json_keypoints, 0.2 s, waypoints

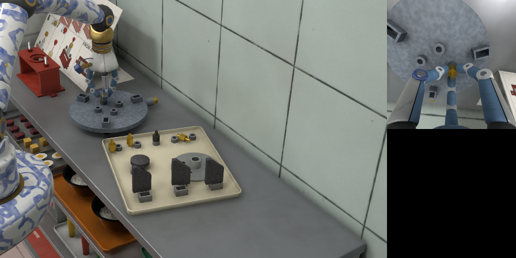R 573 232 71, 0 0 -100, 48 88 0, 18, tips 0 -15 147, 17 10 147, -14 8 147. Base. Camera -469 -1195 1040, 60 60 -53, 72 -69 4
{"arm": {"points": [573.2, 232.5, 190.7, 563.9, 215.8, 70.8, 582.0, 248.8, 70.7], "thumb": [0.0, -15.0, 146.9], "index": [16.5, 10.0, 146.8], "middle": [-13.9, 8.0, 147.1]}, "base": [0.0, 0.0, 0.000]}

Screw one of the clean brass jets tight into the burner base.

{"arm": {"points": [573.3, 232.5, 189.5, 567.9, 223.2, 69.5, 578.0, 241.5, 69.5], "thumb": [0.0, -7.8, 142.3], "index": [3.5, 2.0, 140.4], "middle": [-3.3, 1.9, 140.6]}, "base": [0.3, 0.0, 0.000]}
